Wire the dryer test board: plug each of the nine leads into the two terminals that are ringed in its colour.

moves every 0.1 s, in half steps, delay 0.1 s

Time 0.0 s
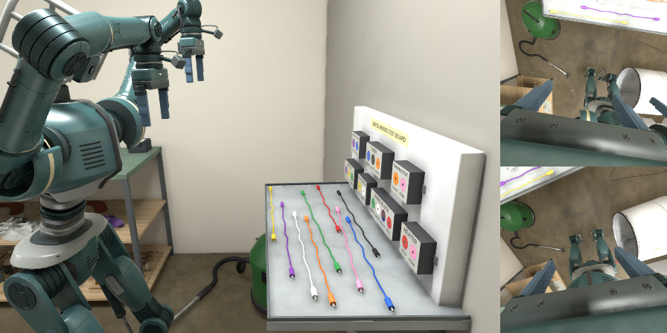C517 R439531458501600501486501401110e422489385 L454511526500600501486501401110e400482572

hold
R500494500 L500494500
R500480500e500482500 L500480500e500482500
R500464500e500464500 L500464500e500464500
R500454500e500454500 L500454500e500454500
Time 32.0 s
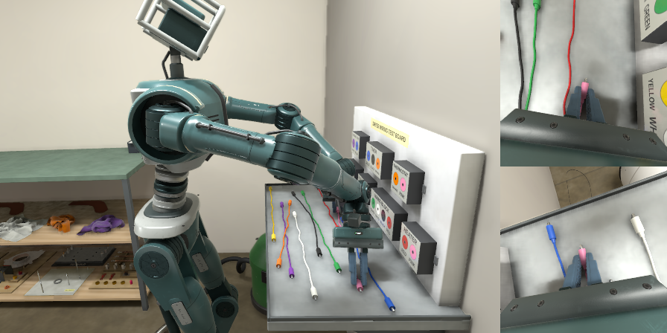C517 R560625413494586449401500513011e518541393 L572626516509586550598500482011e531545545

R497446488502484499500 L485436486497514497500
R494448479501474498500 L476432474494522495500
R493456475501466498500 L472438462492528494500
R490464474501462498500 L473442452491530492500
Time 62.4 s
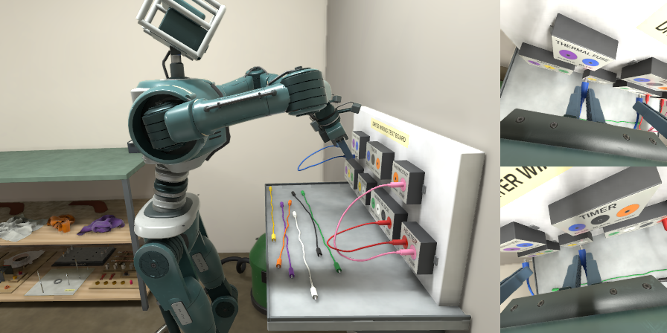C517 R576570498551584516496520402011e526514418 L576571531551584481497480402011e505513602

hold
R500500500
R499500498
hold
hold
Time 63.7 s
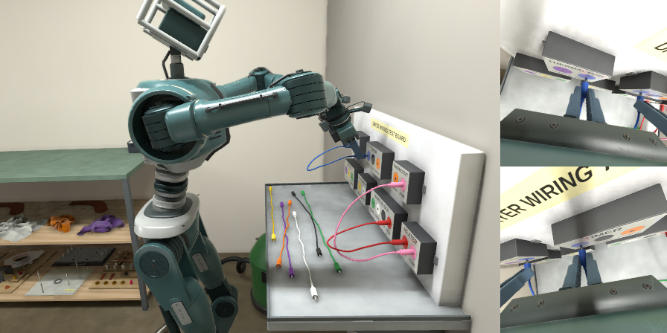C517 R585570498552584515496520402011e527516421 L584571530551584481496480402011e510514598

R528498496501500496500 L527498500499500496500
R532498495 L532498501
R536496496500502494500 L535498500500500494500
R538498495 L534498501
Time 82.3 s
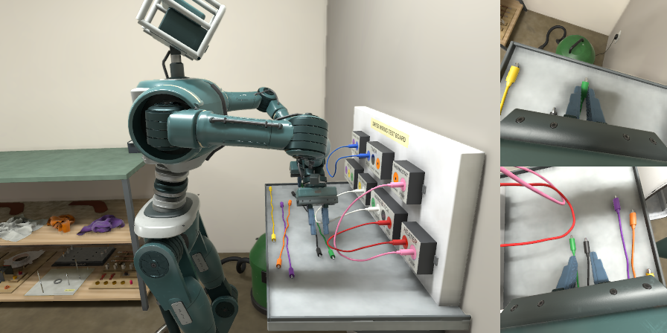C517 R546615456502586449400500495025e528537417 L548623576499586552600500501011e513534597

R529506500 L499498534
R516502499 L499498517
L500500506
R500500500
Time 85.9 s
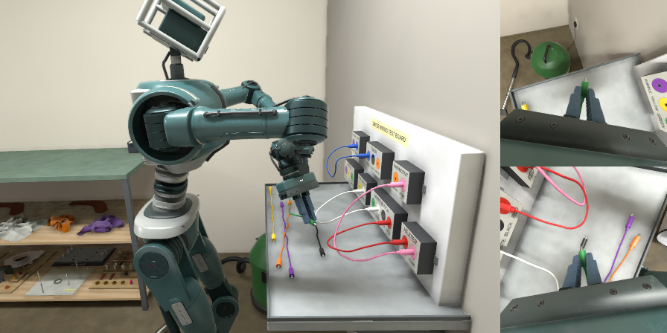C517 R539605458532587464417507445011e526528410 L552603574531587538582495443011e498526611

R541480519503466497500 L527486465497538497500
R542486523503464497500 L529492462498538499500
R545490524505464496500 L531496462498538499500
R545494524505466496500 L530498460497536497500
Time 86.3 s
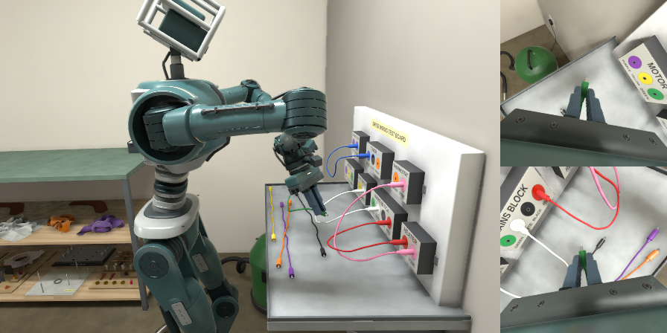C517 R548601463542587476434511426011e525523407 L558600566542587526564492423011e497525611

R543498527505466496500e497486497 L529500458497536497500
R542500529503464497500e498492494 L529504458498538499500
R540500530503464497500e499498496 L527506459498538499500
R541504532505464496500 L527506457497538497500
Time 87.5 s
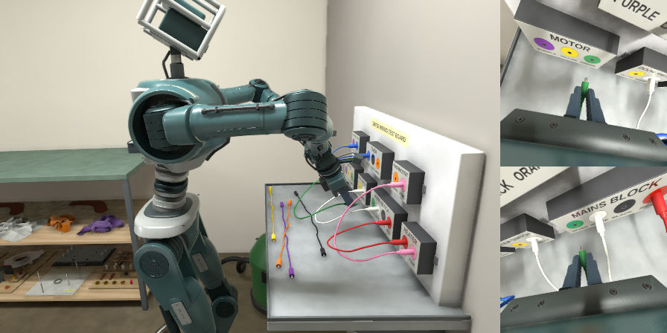C517 R574603480552584515496520402011e525524407 L575604542551585486496486401011e506525604

R511500501502500499500
R504500499
hold
L500500500
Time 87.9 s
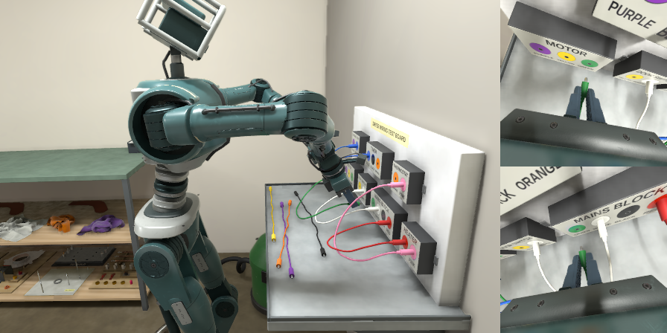C517 R576603480552584516496521402011e525525407 L576604542551585486496486401011e508525603

hold
hold
R511498501 L508500500
R523498501 L518500499
R531498499 L524500497
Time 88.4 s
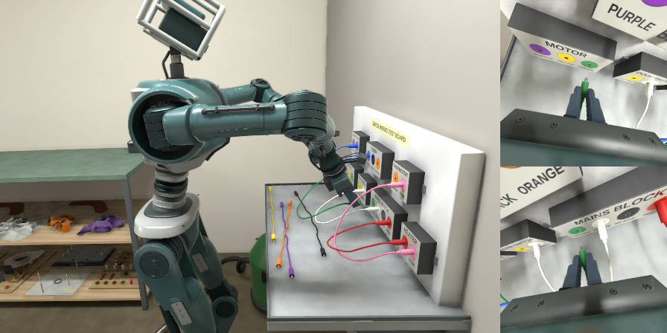C517 R577603480552584516496520402011e525525407 L578604542551585486497486401011e508525602

R529498500 L524502497
R525498499 L522500498
R525500499499500498500 L523500500
R525500499 L523498500
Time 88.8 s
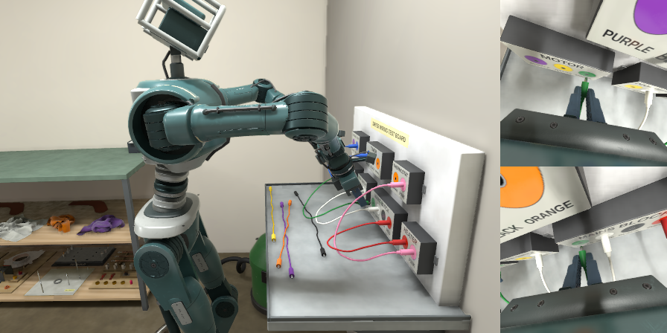C517 R584602480552584515496520402011e526525409 L583604541551585486497486401011e511525599

R522500498499500498500 L523498500499500498500
R524498497 L527496500
R530496495501500496500 L531498499501500496500
R534496496500502494500 L533498499
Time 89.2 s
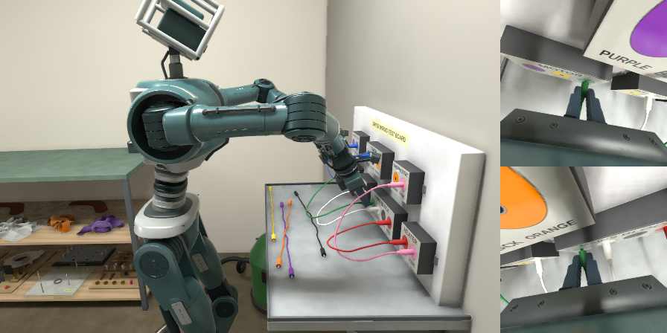C517 R586603480551585515496520402011e526526410 L586604541551585486497486401011e512525598

R536496496 L534496501
R534496496 L535496500
L535496500498500492500
hold
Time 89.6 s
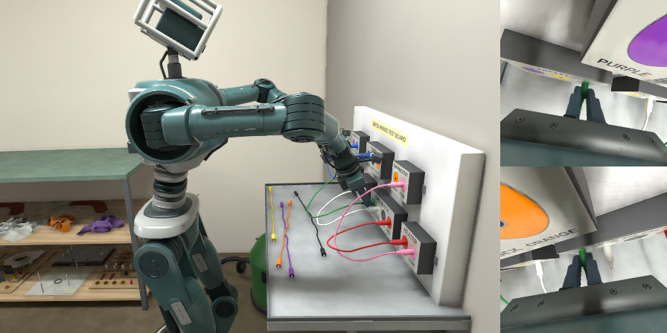C517 R587603480551585515496520402011e526526411 L586604541550586487496487401012e513525597

R534494496
L531496499
R518496497500502494500 L518498499
R500496500501502496500e499490498 L501500498499500496500
R494498500e499490498 L496500499
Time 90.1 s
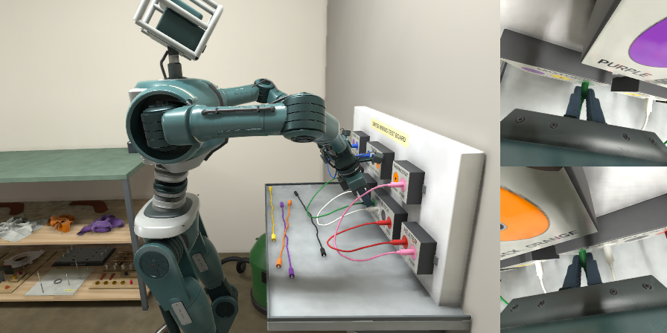C517 R587603480551585515497520402011e526526411 L586604541550585486496486401011e513525597

R494498500
R494498500500500500500
hold
hold
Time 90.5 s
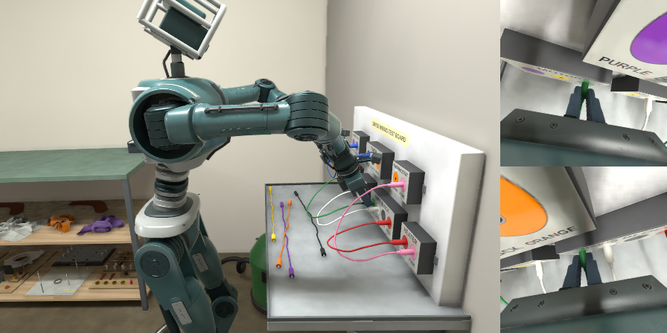C517 R587603480552584515496520402011e526525411 L586604541551585486496486401011e512525598

R496498499500500500510 L499500498500500500510
R498498501
L499498498
R496496499 L498496501
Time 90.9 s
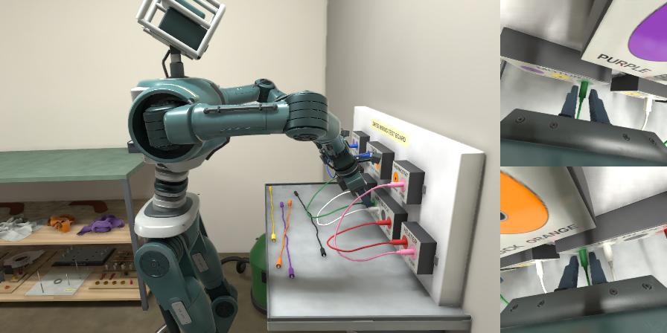C517 R586602480552584515496520402021e526525411 L586604541551585486496486401021e512525598

R482490497 L487490504
R469482494501502502500 L469482507500496500500
R455474488499510502500 L451474512500488500500
R446472480497518503500 L442472517502478501500
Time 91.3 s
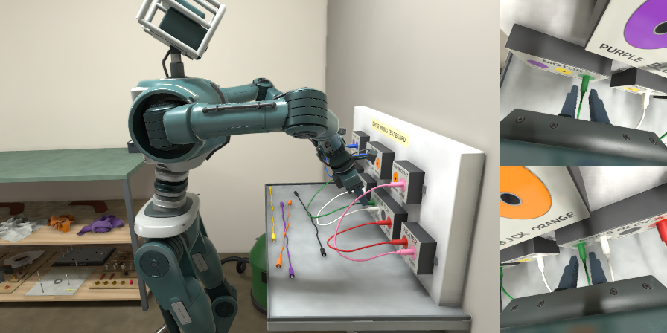C517 R582600479552584515495520402021e526523409 L582601542551585487498486401021e510524600

R447480474497526503500 L442480521503470503500
R452488470497532503500 L447488524503466503500
R457492469495534504500 L451494525502462501500e490494507
R461492472495534504500 L454494522502462501500
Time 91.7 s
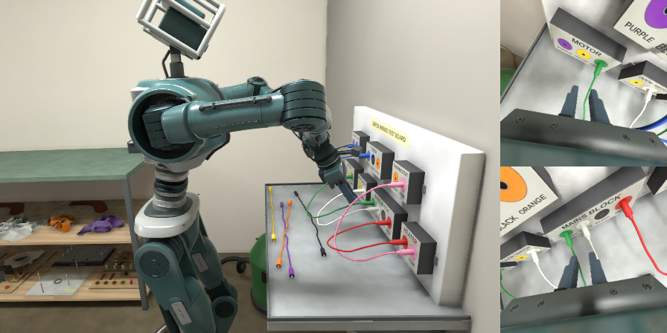C517 R571596474552585503475518405021e524519406 L570597546551586499520488403021e505523605

R462496471495534504500 L454496520502462501500
R462498471495534504500 L456498519503462503500
R462498471495534504500 L456500519503462503500
R463498473497534503500e501490510 L458502519503462503500
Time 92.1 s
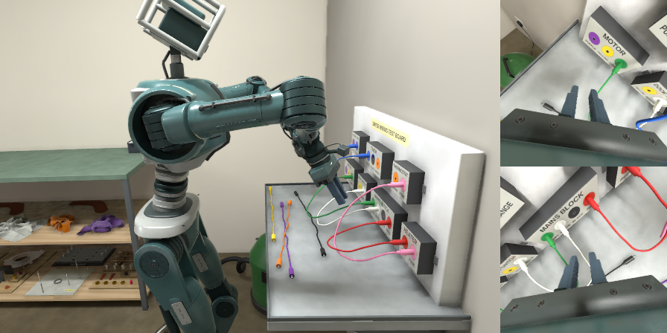C517 R562595467548587485450514415021e524518407 L559597551547587517549490413021e504522605

R461502474497534505500 L457504517502462501500
R461504474495534506500 L456506515502462501500
R462508476495532504500 L456508513503462503500
R464512475495532504504 L456510513503462503503e514498490
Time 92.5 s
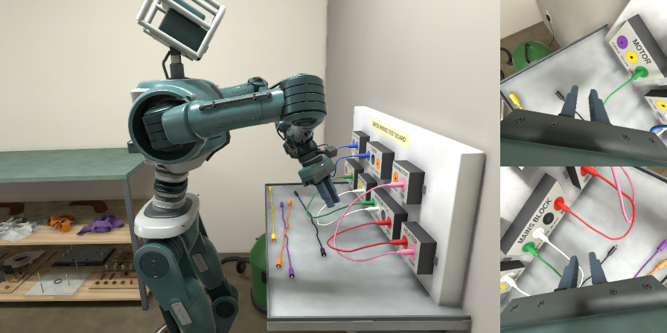C517 R555595462541587474432511427021e524517408 L551598554540587529568492427021e505523604

R466518477495534504500 L455514511501462502500
R469520478497534503500 L457518509502464501500
R473526479497534503500 L459522508503464503500
R475530480497534505500 L462526507503462503500
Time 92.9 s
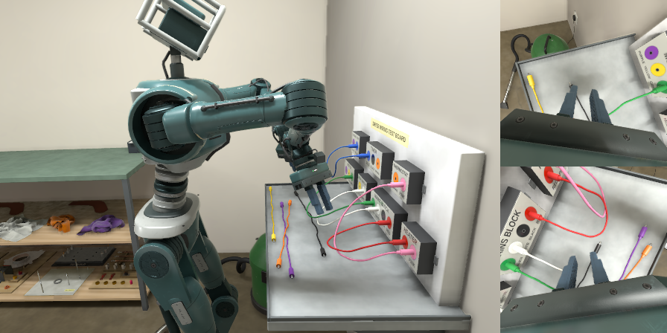C517 R548600457530587462415507448025e525521410 L541601557528587541587495451024e509525601

R480534483495534506500 L466532506501462502500
R485536486495534504500 L473536506502462501500
R490538488495534504500 L480538504503462503500
R492538488497534503500 L490542501503462503500
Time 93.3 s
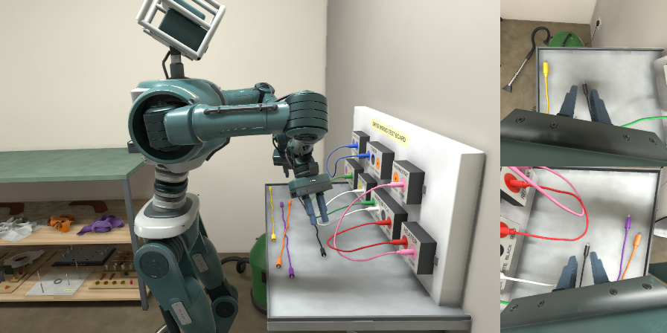C517 R544606454519587454405503467025e526525411 L536607558515586548596497473024e512529599

R495540489497532503500 L502542499501462502500
R496538493497530503500 L513538500501464502500
R499530496497524503500 L516528499501472502500
R499520498499518502500 L514518498501482502500
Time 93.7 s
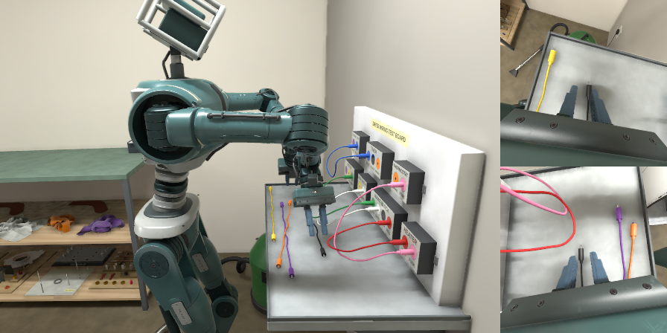C517 R543614452505586449401500490025e527532414 L537615558500586551600500500024e516535594

R499510498 L508508500500492500500
hold
R500500500
R501500502500500500500
hold
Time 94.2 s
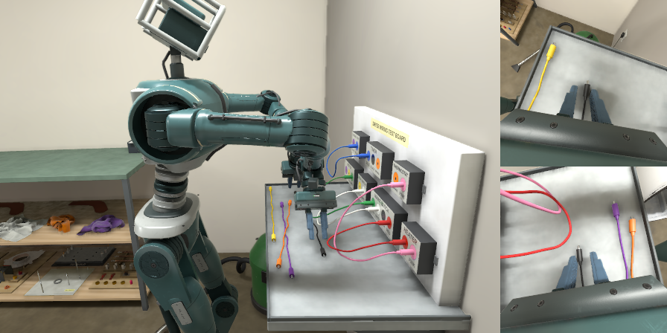C517 R543616452502586449400500496025e527534415 L538617558497586551600500506024e517536593

R500500500 L500502500
R503508497500504500500 L502510501500498500500
R508518493500508500500 L507520504502496499500
R512528492500512500500 L510528505502496499500
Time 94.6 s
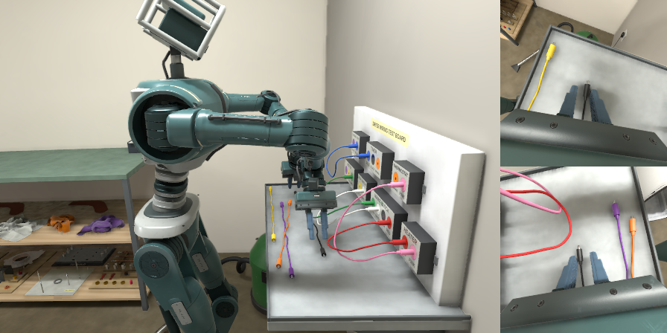C517 R544617451501586449400500498025e527536415 L538618558497586551600500506024e517537592

R512532492499512498500 L512532505500496500500
R509530495499508498500 L507530504
R504524499 L503524503500498500500
R502518499 L500518500
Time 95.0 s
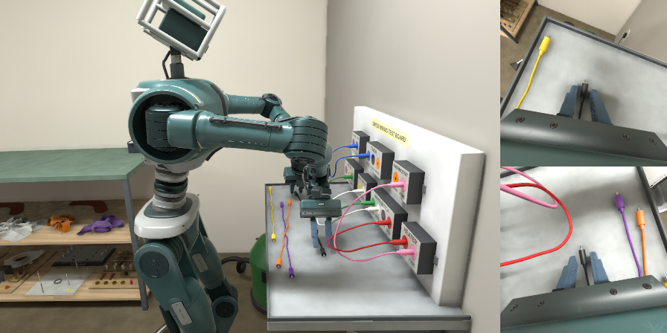C517 R546624450498586449400500504025e527540416 L540625559495586551600500509024e518541590

R502514499500500500475 L500514500500500500476e506498492
R501508502 L501506498e505496494
R499504504 L503506497
hold
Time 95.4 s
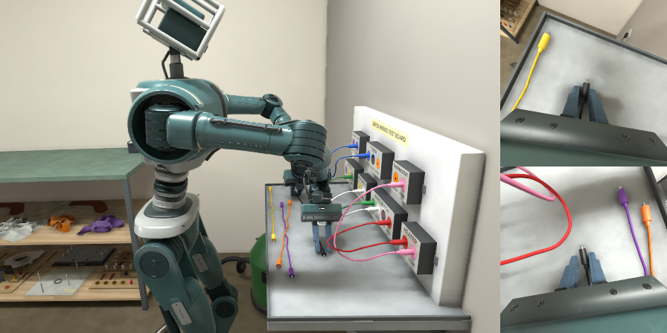C517 R546625450498586448400501504016e527541417 L540626559495585552600501509013e519540589

hold
hold
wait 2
R498490501 L502492499
R498476501 L499478496499502498500
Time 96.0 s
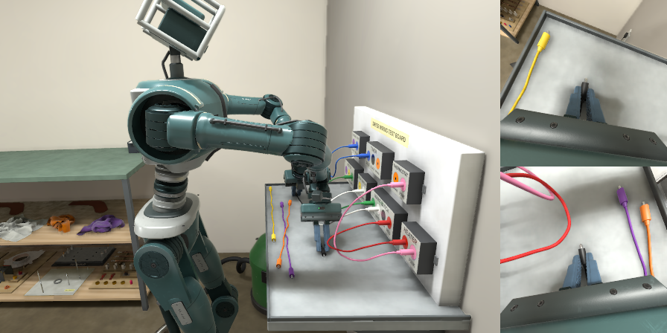C517 R546625451498586448400500504011e527540417 L540626559495585552600500509011e519540589

R492460500500492500500 L480462489500508500500
R481456499501484498500 L459456474500516500500
R475464499503474497500 L441464457499528498500
R473474500503468497500 L431474443499536498500
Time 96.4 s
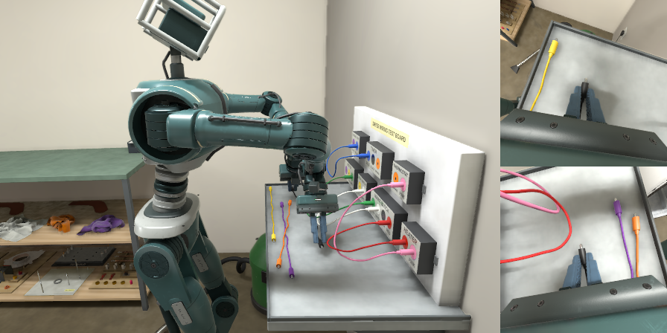C517 R544618451503586449400501497011e527536414 L535619555500586552600500501011e518537591

R474480497503464497500 L431478435498540501500
R478480496503464497500 L440478430498538501500
R484480494503464497500 L447474426498538501500
R490478495503464497500 L452470422499540498500e539494426
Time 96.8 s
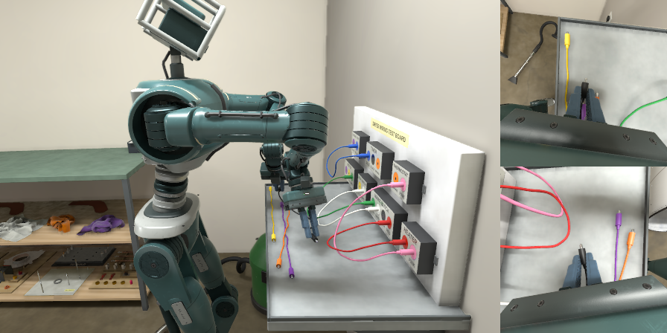C517 R539613450518587454404504471011e526531410 L521614542515586548596498473011e522537585

R496476495503464497500 L456464421498540499500e539472405
R498476494503464497500 L462460419498538499500e538450395
R504476493503464497500 L472454419498538501500e527440394
R508476491503464497500 L481450420500540500500e517432401
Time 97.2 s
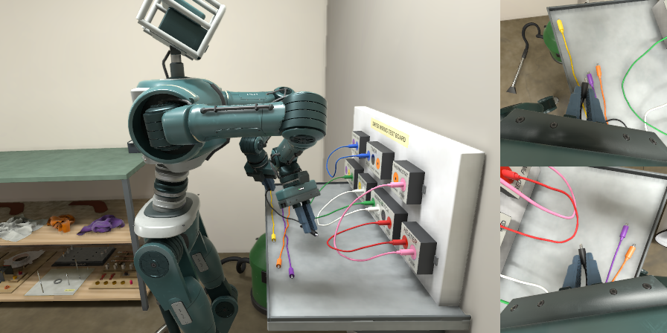C517 R538608449533587464417508444011e523523403 L512604523530586540583497444011e531529560

R514478492505464496500 L493446419498540501500e504426415
R518480491505464496500 L504442420498540499500
R527478492505464496500 L521438421498538499500
R530482495503464497500 L537440427499538498500
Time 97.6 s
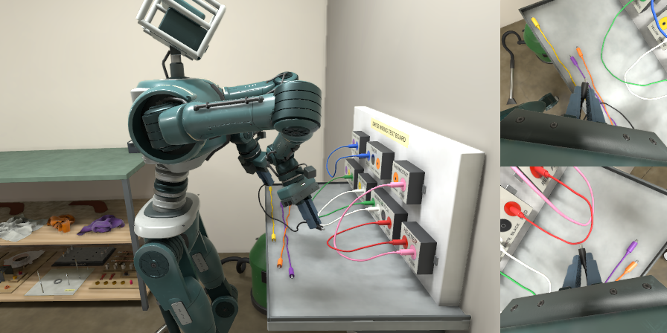C517 R541603447542587475433511427011e520519396 L511594509540587530566496425011e531518548

R536486502503464497500 L554442436500538500500
R542488509505464496500 L569444444500540500500
R548490515505464496500e485486484 L585448456498540499500
R550494523503464495500e493490492 L596454466498540499500
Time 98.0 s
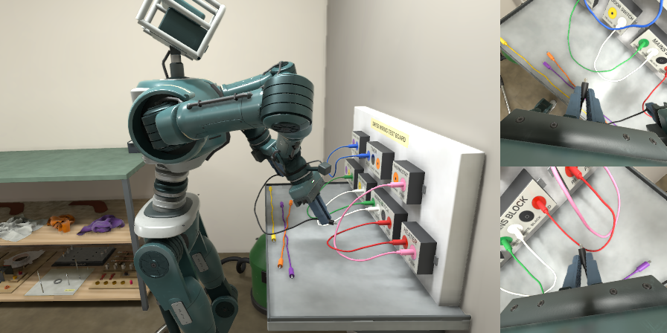C517 R549600448549587489454515412011e515516389 L523582495547587517542495409011e529509547

R554498528503464495500e496508493 L603462474498538499500e494498556
R554502528505466496500e497522488 L606470477499536498500e496512551
R555504525505470496500e501520496 L609478481499532498500
R555506524503472497500 L611482482499530498500
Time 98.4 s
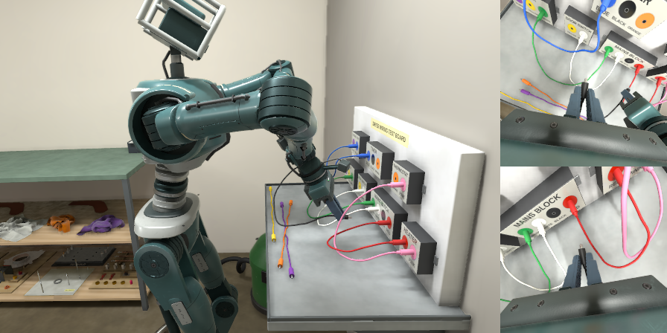C517 R562600454552585506480518404011e514518387 L548574489551586501514493401011e528508560

R552510522503476497500 L609488489500526500500
R550512521501482498500 L606492492500522500500
R537510514502488499500 L584496494500516500500
R528506509502492499500 L557498496499510498500
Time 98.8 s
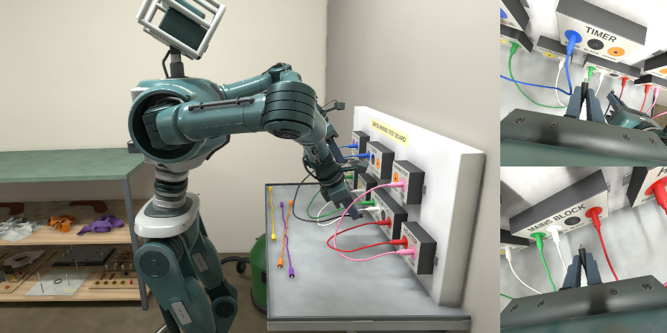C517 R572602458552584514494520402011e516519390 L569572487550586493498493400011e528511563

R520502505 L534498496
R517500501 L522500498
R510500499
R504500499 L502502501
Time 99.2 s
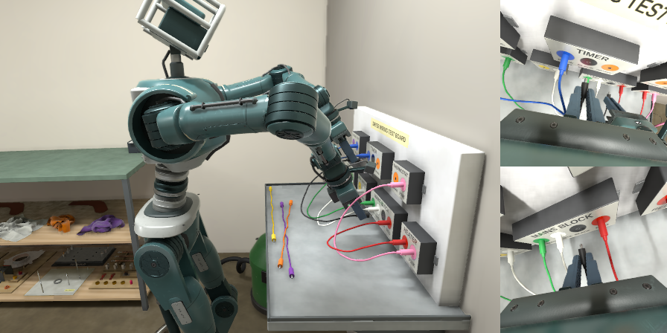C517 R575603458552584515496520402011e517520391 L575572486551586492496493400011e529512562

R500500500
hold
hold
hold
R513500500 L513500500
